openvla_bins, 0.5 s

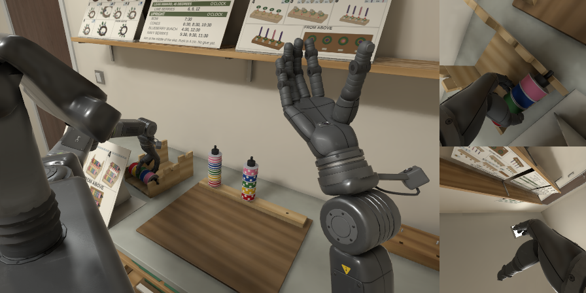R 145 -127 341, -8 -91 -42, -27 -38 88, 96, tips 15 -12 123, 21 106 124, 4 106 125, -13 107 122, -28 104 102. L -342 117 1177, -52 85 10, -54 -23 -81, 57, tips 15 -10 124, 24 -83 125, 6 -82 125, -10 -43 56, -22 -41 51. Base. Camera 692, 2 -90 -43

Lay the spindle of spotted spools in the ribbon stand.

129 128 128 128 128 128 255 128 128 128 128 128 128 128 128 128 128 128 128 128 128 128 162 94 76 128 124 93 211 128 137 128 128 119 128 128 119 128 128 130 134 128 130 131 128 128 128
